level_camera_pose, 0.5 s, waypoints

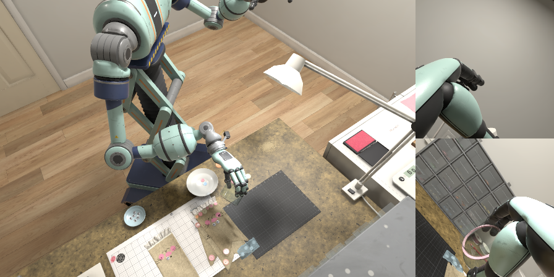R 14 895 463, 7 79 -61, 60 -52 -61, 63, tips 16 10 125, 21 87 125, 4 89 125, -12 86 122. L 155 489 924, -15 -5 -99, -91 39 12, 96, tips 15 12 123, 21 -106 124, 4 -106 125, -13 -107 122. Camera 1044, -7 79 60, 100 9 0
R504724366507579439560448439063t500500500i500500500m500500500r500500500 L539622481485495401409539512096t500500500i500500500m500500500r500500500

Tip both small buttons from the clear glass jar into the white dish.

R514724359524585453536447423048t501530495i499482499m500491499r501495500
